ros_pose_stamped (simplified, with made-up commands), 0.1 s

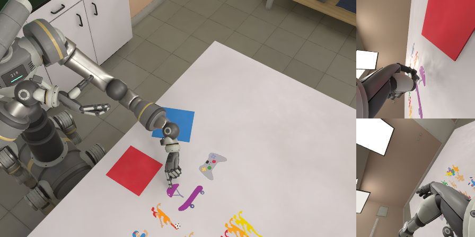R 568 102 581, 23 97 12, 91 -17 -38, 81, tips 13 -10 103, 18 89 104, 3 90 105, -11 90 102, -24 88 86. L 744 275 25, 66 6 -75, -28 94 -17, 0, tips 28 -65 79, 24 -89 104, 4 -34 53, -8 -31 50, -18 -31 46. Camera 1194 -209 1397, -40 42 -82, 70 72 2
right_pose: {position: {x: 0.5682, y: 0.1022, z: 0.5810}, orientation: {x: -0.592, y: -0.303, z: -0.487, w: 0.567}}
right_gripper: {position: 0.0806}
right_thumb: {thumb_x: 0.0125, thumb_y: -0.0104, thumb_z: 0.1033}
right_index: {index_x: 0.0178, index_y: 0.0890, index_z: 0.1043}
right_middle: {middle_x: 0.0033, middle_y: 0.0896, middle_z: 0.1053}
right_ring: {ring_x: -0.0105, ring_y: 0.0899, ring_z: 0.1022}
right_little: {little_x: -0.0237, little_y: 0.0878, little_z: 0.0858}
left_pose: {position: {x: 0.7442, y: 0.2748, z: 0.0251}, orientation: {x: -0.163, y: 0.920, z: -0.032, w: 0.356}}
left_gripper: {position: 0.0000}
left_thumb: {thumb_x: 0.0276, thumb_y: -0.0652, thumb_z: 0.0794}
left_index: {index_x: 0.0238, index_y: -0.0894, index_z: 0.1041}
left_middle: {middle_x: 0.0044, middle_y: -0.0340, middle_z: 0.0533}
left_ring: {ring_x: -0.0085, ring_y: -0.0314, ring_z: 0.0496}
left_little: {little_x: -0.0183, little_y: -0.0315, little_z: 0.0456}

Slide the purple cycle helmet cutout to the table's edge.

right_pose: {position: {x: 0.5680, y: 0.1023, z: 0.5812}, orientation: {x: -0.592, y: -0.303, z: -0.487, w: 0.567}}
left_pose: {position: {x: 0.7438, y: 0.2745, z: 0.0188}, orientation: {x: -0.167, y: 0.919, z: -0.031, w: 0.355}}
left_thumb: {thumb_x: 0.0276, thumb_y: -0.0651, thumb_z: 0.0794}
left_index: {index_x: 0.0242, index_y: -0.0928, index_z: 0.1020}
left_middle: {middle_x: 0.0044, middle_y: -0.0340, middle_z: 0.0532}
left_ring: {ring_x: -0.0083, ring_y: -0.0314, ring_z: 0.0498}
left_little: {little_x: -0.0186, little_y: -0.0312, little_z: 0.0463}
